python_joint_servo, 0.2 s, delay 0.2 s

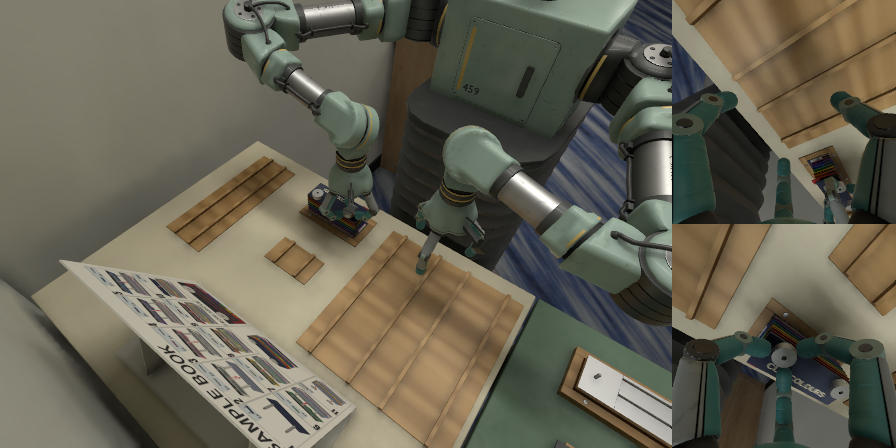R joints 94 35 -111 128 -125 87 -32, 370 -138 63, 0 0 -100, 18 -98 0, 30, tips 0 -24 133, 20 12 132, -20 12 132. L joints 81 26 -87 129 -136 116 66, 351 71 102, 0 0 -100, 100 4 0, 110, tips 0 63 147, 55 -31 147, -55 -32 147. Torso joints 356. Base. Camera 820 204 708, -49 -41 -77, -65 76 1
right.servo_j([1.635, 0.614, -1.939, 2.238, -2.183, 1.519, -0.555])
right.gripper.move(0.030)
right.move_thumb(0.000, -0.024, 0.133)
right.move_index(0.020, 0.012, 0.132)
right.move_middle(-0.020, 0.012, 0.132)
left.servo_j([1.409, 0.452, -1.517, 2.249, -2.370, 2.023, 1.158])
left.gripper.move(0.110)
left.move_thumb(0.000, 0.063, 0.147)
left.move_index(0.055, -0.031, 0.147)
left.move_middle(-0.055, -0.032, 0.147)
torso.move(0.356)
base.move(0.000, 0.000, 0.000)

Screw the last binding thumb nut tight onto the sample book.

right.servo_j([1.758, 0.565, -2.099, 2.240, -2.100, 1.344, -1.486])
right.gripper.move(0.031)
right.move_index(0.019, 0.011, 0.132)
left.gripper.move(0.111)
left.move_thumb(0.000, 0.064, 0.147)
left.move_index(0.055, -0.032, 0.147)
